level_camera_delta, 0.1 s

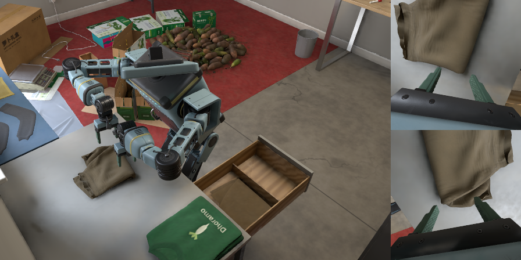R -430 1269 1310, -5 99 -11, -82 -10 -56, 84. L -308 1268 1149, -11 99 -4, 83 11 55, 68. Base. Camera 1558, 1 68 74, 100 -2 0

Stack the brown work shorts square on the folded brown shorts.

R511517503499502500500 L503517510500501501500
